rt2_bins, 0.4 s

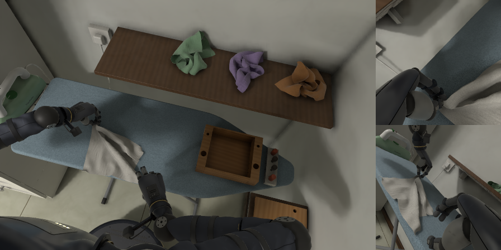R 328 -112 958, 35 26 -90, 74 51 43, 37, tips 15 21 125, 24 73 125, 7 72 125, -10 41 66, -22 39 60. L 523 157 918, 5 -11 -99, -93 37 -9, 0, tips 13 -47 121, 23 -52 125, 7 -54 125, -10 -43 56, -22 -42 51. Base. Camera 120 -253 1833, 47 5 -88, 22 -97 7

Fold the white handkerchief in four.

0 109 121 124 134 116 145 157 128 128 128 128 128 128 128 128 128 128 128 128 128 128 128 128 128 128 128 128 128 255 128 128 128 128 128 128 128 128 128 128 128 128 128 128 128 128 128 128
